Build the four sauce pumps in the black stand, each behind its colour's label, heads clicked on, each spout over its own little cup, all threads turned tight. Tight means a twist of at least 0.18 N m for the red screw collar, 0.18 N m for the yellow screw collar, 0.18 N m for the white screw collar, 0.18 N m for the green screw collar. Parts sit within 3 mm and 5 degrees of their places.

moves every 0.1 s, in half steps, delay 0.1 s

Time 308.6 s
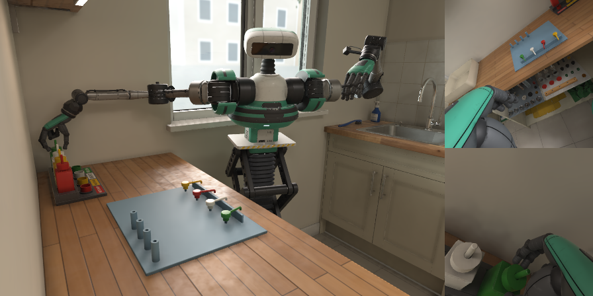C514 R330574540500600500412500452042t514518624i524575625m506576625r490541560l478541554e422526598 L619522537500600500575500566096t515512623i521394624m504394625r487393622l472396602e671517613

R500500500500414500500m501500500r500500502
R502500501499434502500r500500502l500500502
R501500498499468502500r500500502
Rr500500502
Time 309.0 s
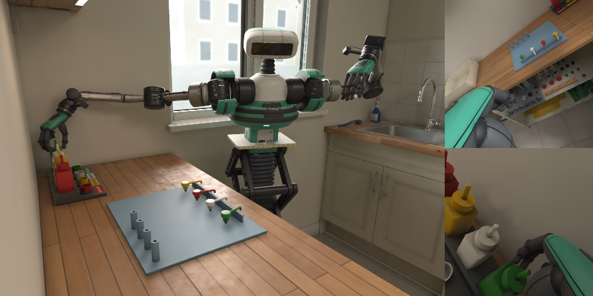C514 R330574540499600499448499414043t514518624i524576625m507576625r490540563l478540557e420530589 L619522536500600500575500566096t515512623i521394624m504394625r487393622l472396602e671517613

Rr500500502l501500501
Rr500500502
Rr500500502
Rl500499501
hold
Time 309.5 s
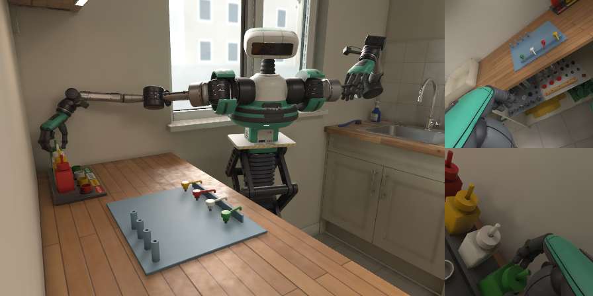C514 R330574540499600499449499414043t514518624i524576625m507576625r490540566l479540559e420530587 L619522537500600500575500566096t515512623i521394624m504394625r487393622l472396602e671517613

R502500501
R502500501500498500500
hold
R498500499500500500500
Rt501503500i500497500m500497500
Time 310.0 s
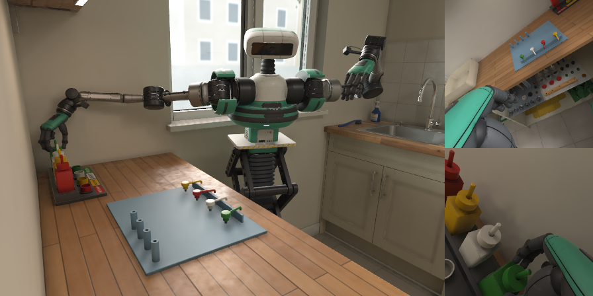C514 R330574540499600499450499413043t514518624i524576625m507576625r490540566l478539559e420530587 L619522537500600500575500566096t515512623i521394624m504394625r487393622l472396602e671517613

R500500500t501505500i500491500m500491500
R502498501500498500500i500495500m500495500
R502498501500500500500t500505500i500495500m500495500
R500500500500506500500t500506499i499497499m500497499
